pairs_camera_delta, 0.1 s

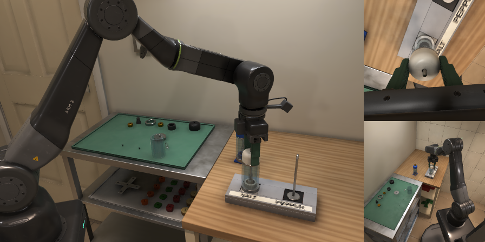R 193 97 855, 7 90 43, 11 42 -90, 48. Base. Camera 603, -7 -90 -43

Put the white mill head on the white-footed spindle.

position x=-1 y=+1 z=+0 rotation rx=+0.0 ry=+0.0 rz=+0.1 grip=+16 | base forward=+0 left=+0 turn_left=+0.0
